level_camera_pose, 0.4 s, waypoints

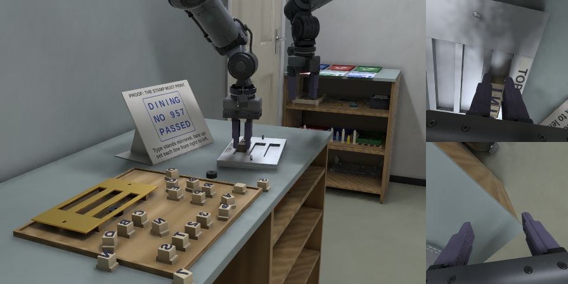R 286 269 1472, 0 100 0, 87 0 48, 74. L 75 347 1181, 0 100 0, -97 0 25, 20. Base. Camera 382, 0 28 96, 100 1 0
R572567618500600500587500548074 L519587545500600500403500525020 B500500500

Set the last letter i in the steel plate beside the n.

L519587545500600501403500525035
